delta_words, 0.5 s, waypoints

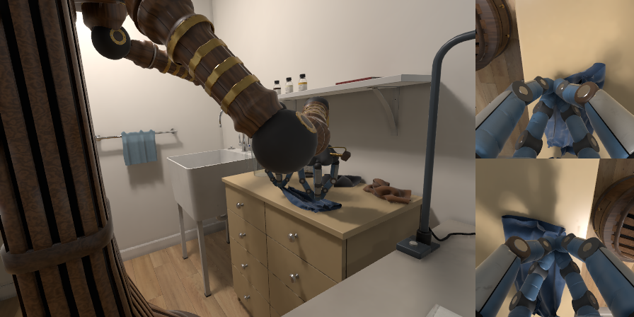R 251 284 778, 0 100 0, -97 0 26, 2, tips 0 -11 180, 12 0 181, 0 11 180, -12 0 179. L 152 284 950, 0 100 0, 26 0 96, 0, tips 0 8 181, 10 -2 181, -2 -9 183, -14 -2 181. Base. Camera 494, -1 18 98, 100 7 0

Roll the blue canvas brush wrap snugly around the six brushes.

R right 0 close 2t500504497i493499496m501494496r505501497 Lt500487492i482502490m502518490r517502490 B500500500
